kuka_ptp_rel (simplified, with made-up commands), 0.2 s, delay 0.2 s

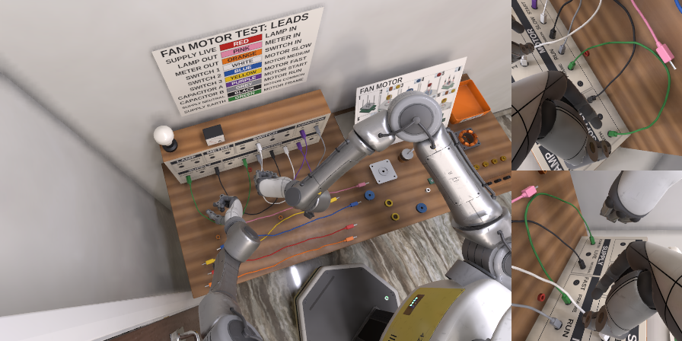R joints 111 40 -116 109 -145 57 -122, 680 -104 166, 57 -47 -67, 65 76 0, 9, tips 16 32 134, 16 69 136, 7 47 80, -11 44 71. L joints 114 37 -144 101 -3 -26 58, 742 93 155, 81 31 -50, -10 91 41, 9, tips 16 -33 134, 16 -69 136, 7 -47 80, -11 -43 72. Torso joints 753. Base. Camera 480 174 1187, 22 -25 -94, -77 -64 -1

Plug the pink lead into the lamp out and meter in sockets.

R: PTP_REL {A1 -0.07, A2 0.83, A3 -0.08, A4 4.29, A5 3.20, A6 8.42, A7 5.31}
R: GRIP(9.8)
L: PTP_REL {A1 -2.68, A2 -0.13, A3 3.37, A4 2.66, A5 4.75, A6 -7.80, A7 -0.36}
L: GRIP(9.2)
